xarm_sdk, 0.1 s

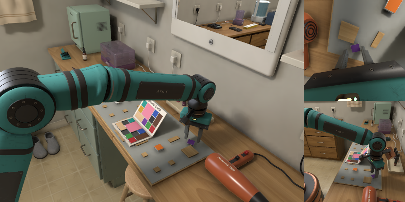R 826 142 44, 0 0 -100, -70 72 0, 39. Base. Camera 393 -461 663, 32 78 -53, 93 -37 3
arm.set_servo_cartesian([825.6, 142.4, 43.6, -179.9, -0.1, -135.9])
arm.set_gripper_position(305)
base.move(0.0, 0.0, 0.0)

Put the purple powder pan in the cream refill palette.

arm.set_servo_cartesian([825.1, 144.2, 38.3, -179.9, -0.1, -135.6])
base.move(0.1, 0.0, 0.0)
